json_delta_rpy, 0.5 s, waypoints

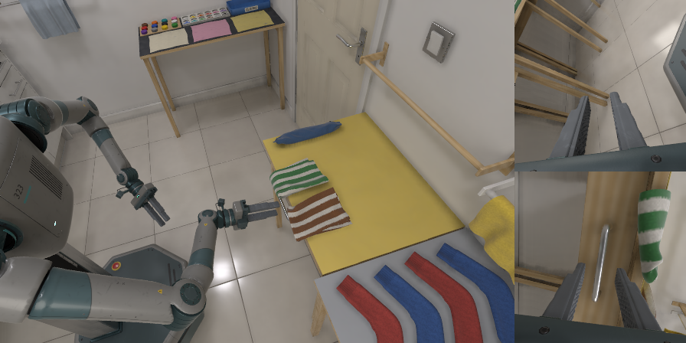R 734 -18 693, 98 -1 -21, 21 0 98, 44. L 281 152 595, 40 -79 -46, -74 1 -67, 30. Base. Camera 582 -583 1641, 12 63 -77, 95 -29 -9

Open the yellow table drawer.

{"right": {"position": {"x": 46.2, "y": 0.4, "z": -10.0}, "rotation": {"roll": 0.0, "pitch": 0.1, "yaw": 0.1}}, "left": {"position": {"x": -0.6, "y": -0.3, "z": 1.0}, "rotation": {"roll": 0.0, "pitch": 0.1, "yaw": -0.1}}, "base": {"forward": 0.2, "left": 0.0, "turn_left": 0.0}}
